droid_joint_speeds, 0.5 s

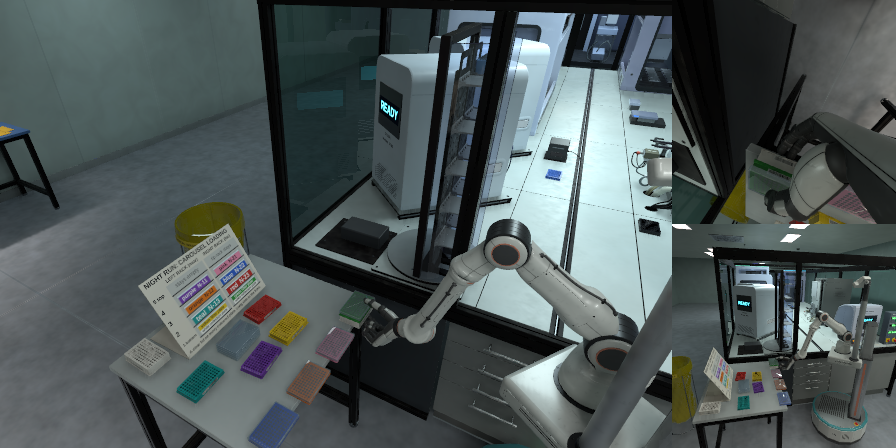R joints -41 47 112 -151 41 -27, 668 344 26, 97 24 -1, 0 -1 -100, 66, tips 22 23 177, 34 110 178, 9 110 178, -14 57 94, -30 55 84. Torso joints 584. Base. Camera -278 897 1094, 77 -35 -53, -42 -91 -1

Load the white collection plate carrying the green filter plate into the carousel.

[0.00, 0.00, 0.00, 0.00, 0.00, 0.00, 0.65, 0.000, 0.023, 0.000, 0.000, -0.021, 0.000, 0.000, -0.020, 0.000, 0.000, 0.000, 0.000, 0.000, 0.000, 0.000, 0.000, 0.000, 0.000, 0.000]
